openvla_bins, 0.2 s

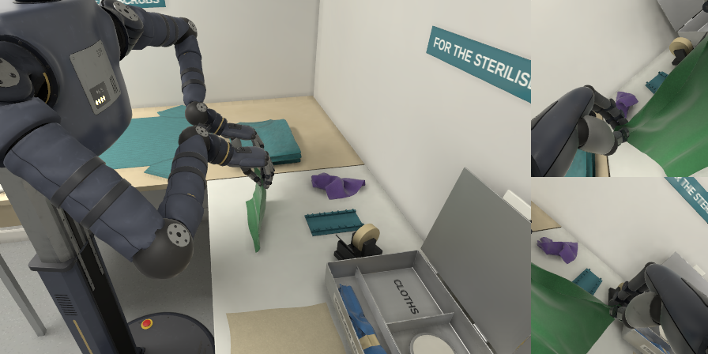R -8 8 932, 33 73 60, 89 -44 5, 0, tips 14 39 125, 21 50 125, 4 49 126, -12 47 122, -27 48 109. L -39 -60 1123, 34 78 53, -94 29 17, 1, tips 16 -41 123, 21 -56 124, 4 -57 125, -13 -52 122, -28 -54 109. Base. Camera 1611, -1 -83 -56

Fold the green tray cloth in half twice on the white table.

139 133 134 127 124 134 0 128 128 128 128 128 128 128 128 128 128 128 128 128 128 128 140 134 134 129 125 133 0 128 128 128 128 128 128 128 128 128 128 128 128 128 128 128 128 128 128
